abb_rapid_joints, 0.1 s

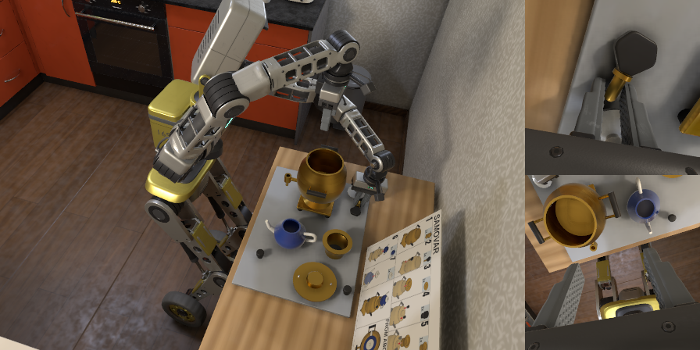R joints 152 0 -126 61 -23 100 -134, 403 -11 467, 0 0 -100, 0 -100 0, 58. L joints 83 18 -102 54 -81 80 -42, 542 142 26, -14 -3 -99, -96 -22 14, 16. Torso joints 357. Base. Camera 550 -925 1202, -23 65 -73, 93 38 5
T_ROB_R: MoveAbsJ [151.6,0.1,-126.2,61.2,-23.1,100.2,-134.1], vmax, fine, tool0;
T_ROB_R: g_MoveTo 58.4;
T_ROB_L: MoveAbsJ [82.8,18.2,-102.4,54.3,-80.8,79.8,-42.0], vmax, fine, tool0;
T_ROB_L: g_MoveTo 16.0;
Set_torso [356.6];
Set_base [0.0,0.0,0.0];

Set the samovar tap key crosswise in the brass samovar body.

T_ROB_L: MoveAbsJ [82.5,15.6,-102.2,50.5,-80.7,82.2,-53.1], vmax, fine, tool0;
Set_base [-0.1,0.0,0.0];
